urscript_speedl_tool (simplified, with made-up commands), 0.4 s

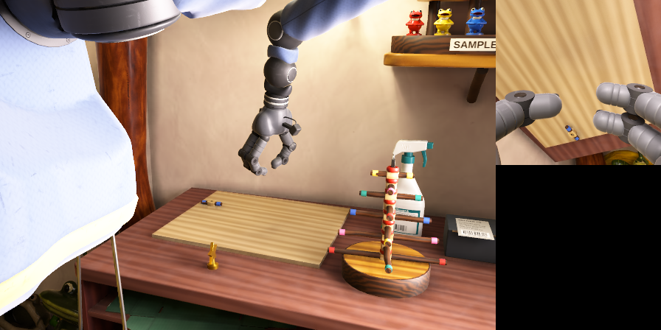R 49 326 1145, -10 97 22, -78 6 -62, 31, tips 0 -28 159, 15 26 160, -15 26 160. Base. Camera 524, 0 27 96, 100 0 0

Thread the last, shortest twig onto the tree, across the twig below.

speedl(in_tool([-0.188, -0.004, 0.151, -0.17, -0.12, -0.49]), a=5)
rq_move(204)
set_thumb([0.000, 0.000, 0.000])
set_index([0.000, 0.000, 0.000])
set_middle([0.000, 0.000, 0.000])
set_base([0.000, 0.000, 0.000])
